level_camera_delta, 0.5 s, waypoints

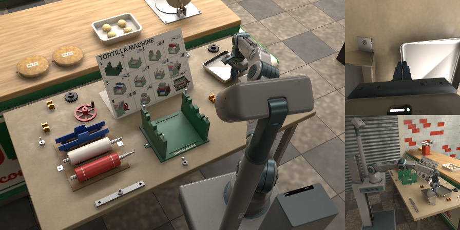R 352 1255 1322, 0 100 0, -67 0 75, 2. Base. Camera 2103, 3 76 65, 100 -4 0

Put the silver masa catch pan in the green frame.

R487389483501505500498
